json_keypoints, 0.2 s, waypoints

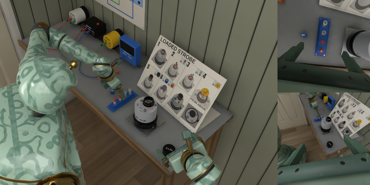R 459 -114 326, 4 85 -53, 96 12 26, 110. L 408 389 109, 30 9 -95, 32 -95 1, 110. Base. Camera 127 -622 1186, 25 64 -72, 94 -35 1
{"right": {"points": [454.1, -215.6, 388.9, 396.7, -121.3, 308.7, 521.3, -106.2, 342.7]}, "left": {"points": [371.1, 378.3, 223.0, 428.5, 327.8, 109.9, 386.9, 450.9, 108.5]}, "base": [0.0, 0.0, 0.000]}

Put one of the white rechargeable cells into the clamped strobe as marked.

{"right": {"points": [454.0, -215.5, 388.9, 396.7, -121.2, 308.7, 521.2, -106.1, 342.8]}, "left": {"points": [368.7, 377.7, 218.5, 419.7, 346.1, 105.3, 390.9, 431.3, 104.3]}, "base": [0.0, 0.1, 0.000]}
